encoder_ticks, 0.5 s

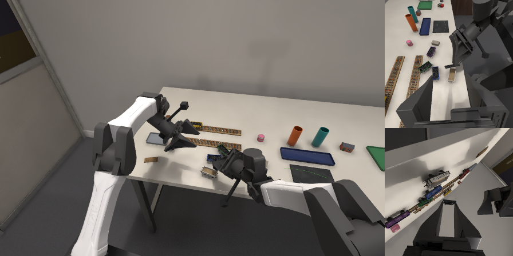R joints 32 38 106 -31 80 45, 524 58 90, 68 63 -37, -24 68 70, 26. L joints -2 54 44 82 40 95, 552 157 190, 2 -77 -64, -99 -9 9, 75. Camera 35 23 714, 72 20 -66, 27 -96 0
2410,2477,3249,1696,2958,2557,26,2027,2662,2553,2986,2502,3134,75

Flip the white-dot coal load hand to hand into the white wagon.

2410,2519,3097,1895,2917,2300,22,2023,2662,2553,2992,2501,3130,74
